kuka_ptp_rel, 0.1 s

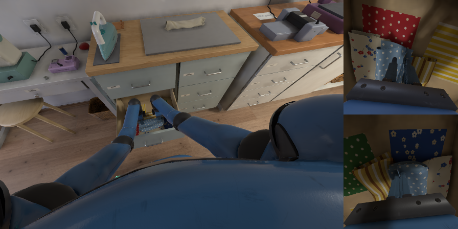R joints -22 37 33 3 -78 -70, 546 -13 402, -14 0 -99, -99 -3 14, 3. L joints -10 27 52 1 -87 -78, 542 131 407, -15 0 -99, 99 4 -15, 22. Torso joints 367. Base. Camera 94 -15 1274, 46 -11 -88, -23 -97 0

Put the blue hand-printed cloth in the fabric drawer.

R: PTP_REL {A1 0.00, A2 0.05, A3 -0.11, A4 0.00, A5 0.05, A6 -0.01}
R: GRIP(25.8)
L: PTP_REL {A1 0.01, A2 -0.08, A3 0.05, A4 0.00, A5 0.02, A6 -0.02}
L: GRIP(25.8)
